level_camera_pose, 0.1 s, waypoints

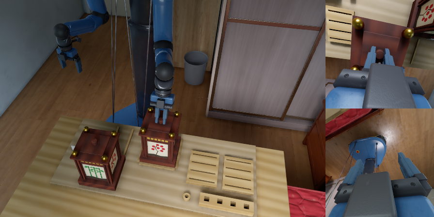R -497 967 1230, 0 100 0, -92 0 40, 94. L -10 932 820, -8 94 -33, -98 0 22, 23. Base. Camera 1940, 0 72 69, 100 0 0
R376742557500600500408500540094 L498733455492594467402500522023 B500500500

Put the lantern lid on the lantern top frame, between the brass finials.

R376742558500600499408500540094 L498733455493594466402500522041
